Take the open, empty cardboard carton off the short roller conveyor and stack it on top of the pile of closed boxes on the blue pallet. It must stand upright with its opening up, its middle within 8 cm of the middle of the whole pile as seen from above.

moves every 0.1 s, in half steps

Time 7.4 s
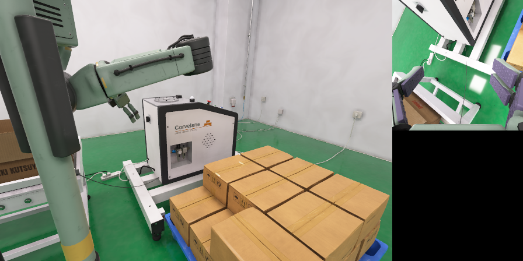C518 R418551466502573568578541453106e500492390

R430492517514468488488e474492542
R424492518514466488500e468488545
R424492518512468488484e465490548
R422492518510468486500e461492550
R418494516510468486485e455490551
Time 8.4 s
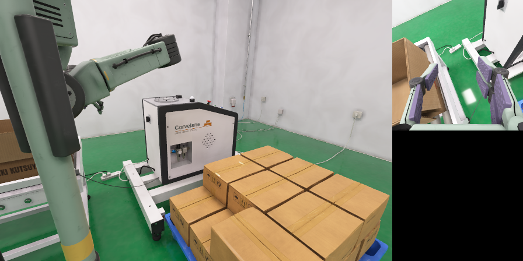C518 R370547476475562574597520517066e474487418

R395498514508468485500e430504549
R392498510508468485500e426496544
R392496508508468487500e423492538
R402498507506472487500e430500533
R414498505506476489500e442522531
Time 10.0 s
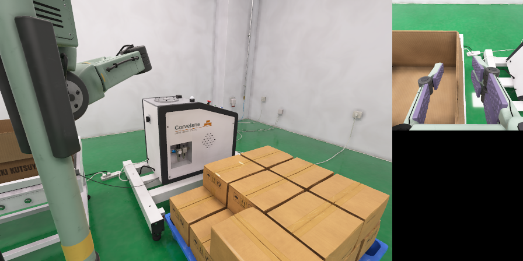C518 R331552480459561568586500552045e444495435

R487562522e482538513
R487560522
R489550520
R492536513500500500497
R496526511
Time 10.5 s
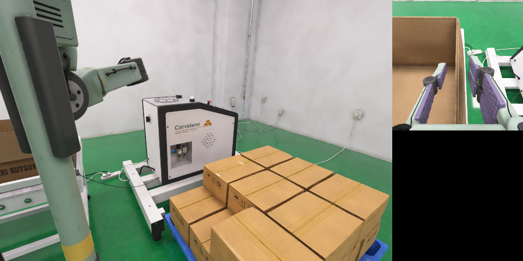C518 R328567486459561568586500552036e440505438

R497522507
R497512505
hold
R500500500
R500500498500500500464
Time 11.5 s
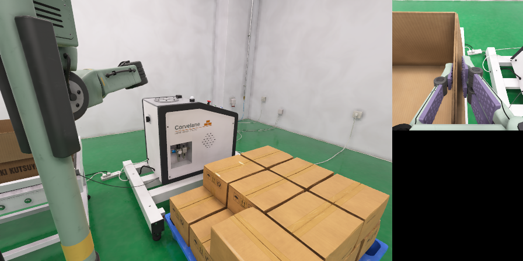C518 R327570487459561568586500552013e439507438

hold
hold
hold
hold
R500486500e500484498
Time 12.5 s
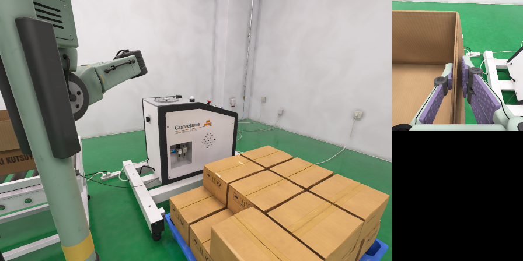C518 R327554486460561568585498552013e440497437

R498444502e503464491
R500460502
R500480500
R500492500499500504500
hold
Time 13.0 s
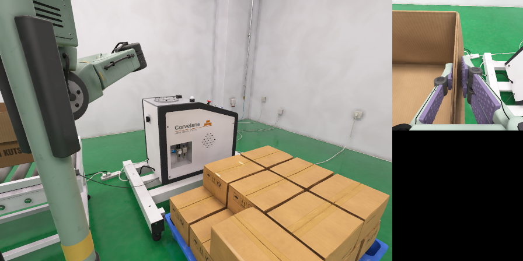C518 R327547487459561568585499552013e440491435

R500500500497500505500
hold
R500498500499500504500
hold
hold
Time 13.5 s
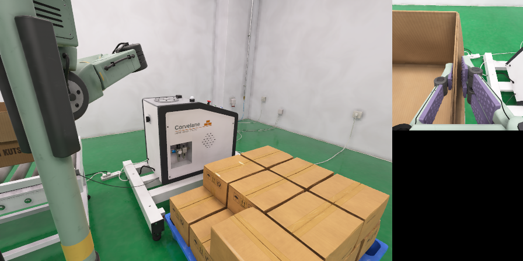C518 R327547487459561568585499552013e441492435

R516496496499502504500
R534490495499504504500
R556486496498506502500
R574484495496510503500e555478476
R588484493499512504500
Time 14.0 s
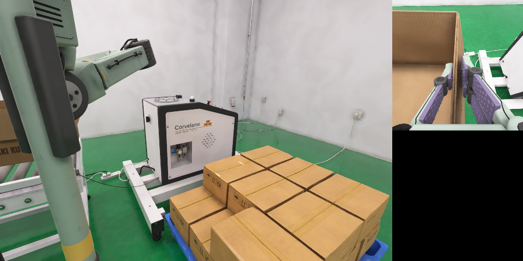C518 R341544485463561570588500547013e450489432

R600482493498514502500
R606484494498514502500e581502460
R609486496498516502500e585522459
R609488496498518502500
R609490496498518502500
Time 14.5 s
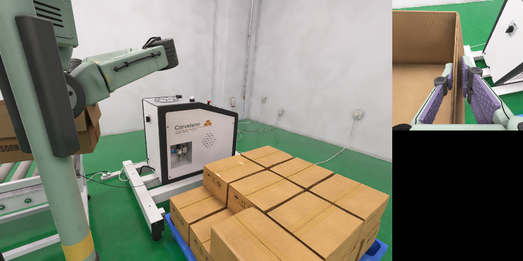C518 R371541484473561574594500534013e472489421

R610490494501518504500
R610494494501518504500e565496436
R611496496498520502500
R608496494498520502500
R610498492498520502500
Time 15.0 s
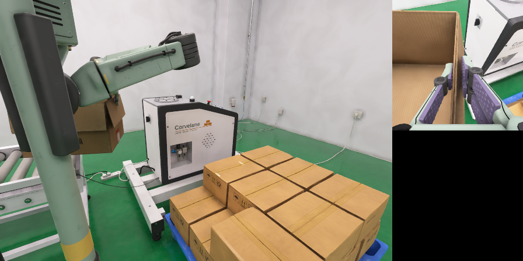C518 R401539482486561578598500517013e491488403

R608498490500520502500e547498424
R608498490500520502500e541496423
R609498486498522502500e541502421
R611500483499522504500e535506420
R610500479501522504500e532508416
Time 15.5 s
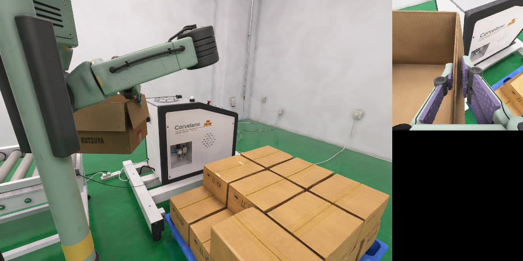C518 R431539479501562579600500498013e503488381

R608500476500522502500e528506417
R603500474500520502500e522506418
R605500470500522502500e520510416
R604500464501522504500e513508413
R599502461501522504500e508506416
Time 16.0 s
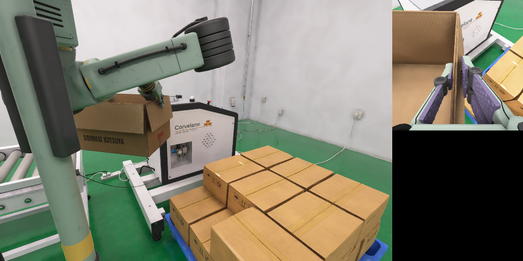C518 R460540470517562577598500479013e509489358

R603502458500522502500e503506415
R598500455500522502500e500506417
R598498451501522504500e494508418
R597498447501522504500e491510414
R597498445502522502500e486506417
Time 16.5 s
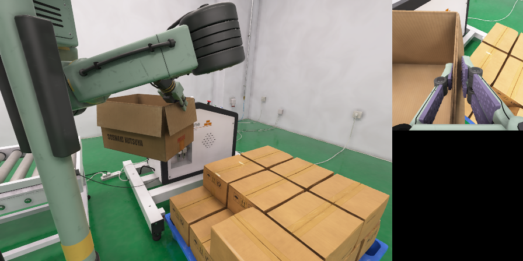C518 R488540457532562572591500459013e508490335

R591496444502522502500e482504424
R590496440500522502500e479504426
R594496439500522502500e477506429
R593498444502522502500e476504437
R593500448502522502500e478504449
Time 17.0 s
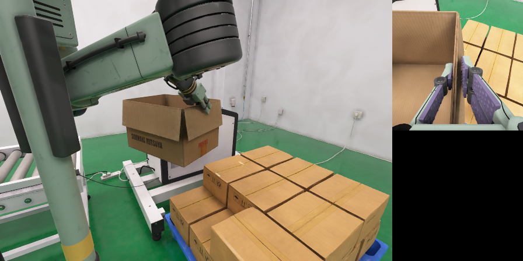C518 R514540441546562564581499442013e502490315

R595500447500520502500e481510452
R596500451502518502500e482510460
R598502455502518502500e485508468
R599506461502518502500e493514479
R602508464502516502500e496512486
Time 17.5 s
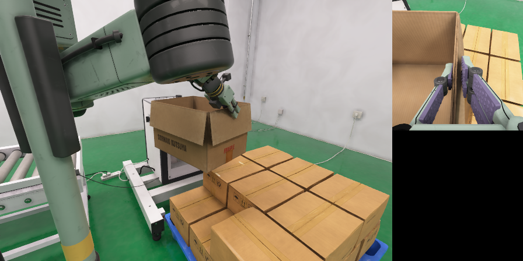C518 R541541429556562555571499429013e498492306

R604510468502514502500e501514492
R603510472502514502500e506518499
R602512477502512502500e509518507
R602514481502510502500e512518512
R607516482504510501500e515518518
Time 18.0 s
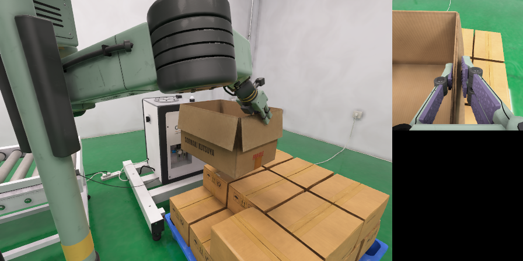C518 R570545422562562548563499422013e500496308

R605518484504510501500e518520526
R603520487502510502500e519524530
R603522489502508500500e522526537
R600526491502506500500e522530541
R602530491504506501500e523534547
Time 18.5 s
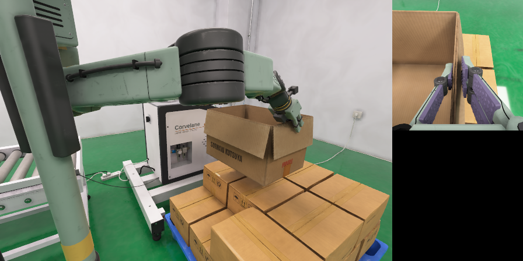C518 R599552419565562544557498418013e506502318

R598536493504506501500e522534553
R598540495502506500500
R590548497502506500500
R585558497
R564562498504504501500
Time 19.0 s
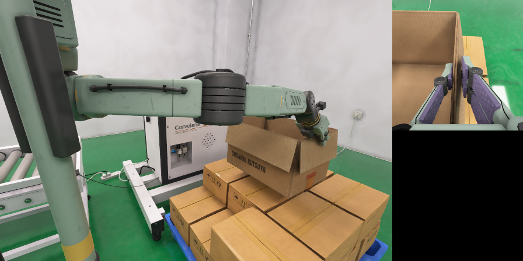C518 R625566417566562541553499415013e512514336

R544562499
R521552503
R507540503
R501518504
hold
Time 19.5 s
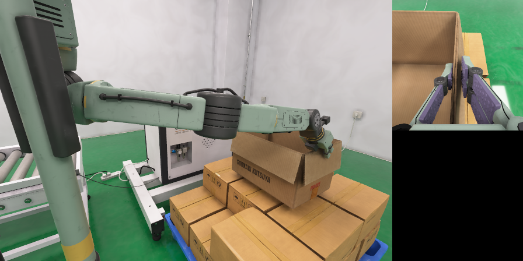C518 R630576417567562540552498415013e512524346

hold
R498498500504500501500
hold
R498500500506500501500
R498508500
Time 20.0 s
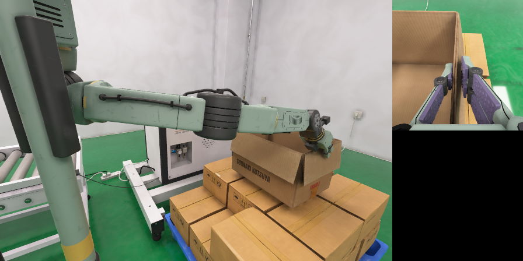C518 R629577417567561541552500415013e512524345

R498516498506500501500
R496524499506498501500
R496528499
R498524500504498501500
R498520500
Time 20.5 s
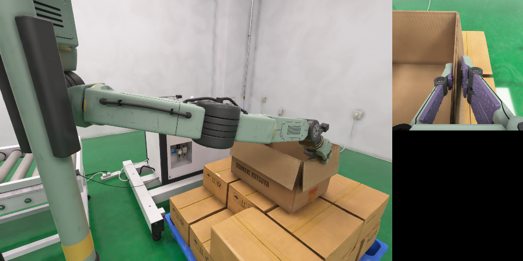C518 R629583417567560544554501416013e512529345

R498518500
R498514498
R498508500
hold
hold
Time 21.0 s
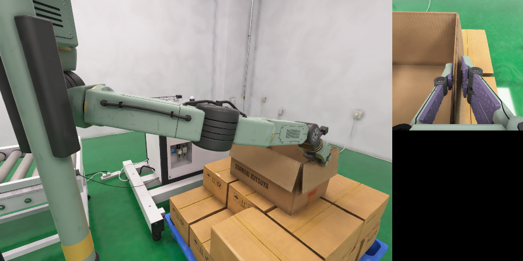C518 R629586417567560544554501416013e511530346

hold
R498504500500500500523
hold
R500504498
hold
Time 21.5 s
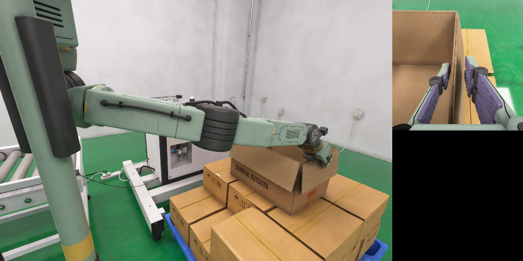C518 R629586417567560543554501416029e511531346

hold
hold
R500500500500500500507
R496488499
R493472497500500500519
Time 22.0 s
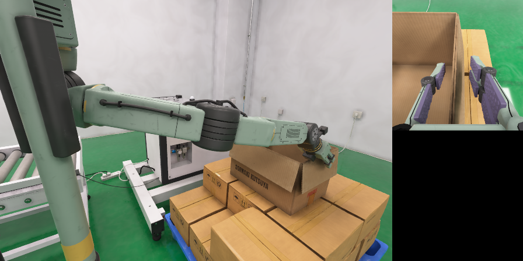C518 R628585417567560543554501416045e511530345

R489452492
R482436489500500500526
R473422482
R466414479500500500523
R464418479
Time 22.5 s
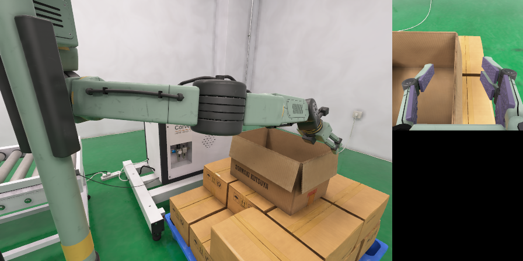C518 R622565412568560543553501415084e511517331

R467428481500498502510
R473446484
R482462489
R489480496
R496492499500500500500
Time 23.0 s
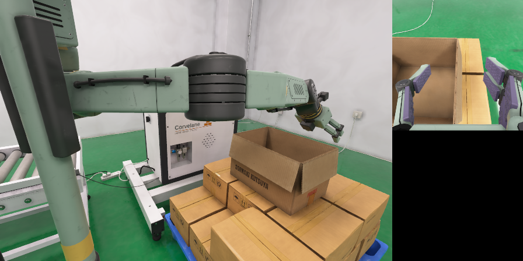C518 R616554409567560544554501416090e508509322

hold
hold
hold
R500500500
hold
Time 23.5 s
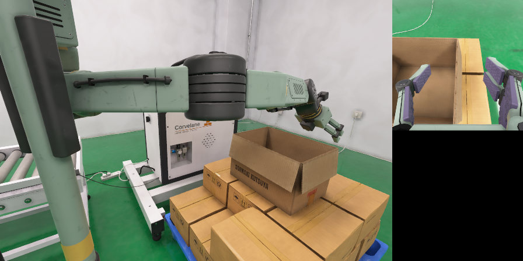C518 R616554409567560543554501416090e508509322

hold
hold
hold
hold
hold
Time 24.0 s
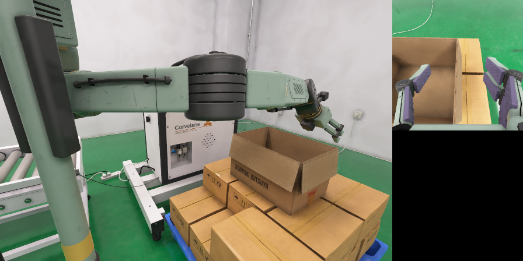C518 R616554409567560543554501416090e508509322

done
